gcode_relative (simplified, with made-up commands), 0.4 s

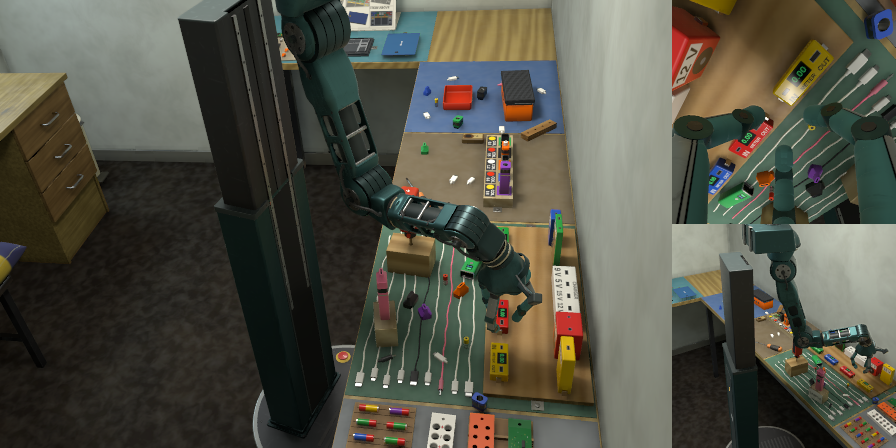R 484 -107 115, 0 -1 -100, -93 -38 1, 42, tips 0 -29 152, 25 15 153, -26 15 153. Base. Camera 705 -1101 1148, -40 69 -61, 90 43 -10

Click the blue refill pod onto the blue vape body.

G91 G1 X0.3 Y1.2 Z0.2 A0.0 B0.0 C0.0 S41.8
M100 (base) 4.6 -0.1 -1.4
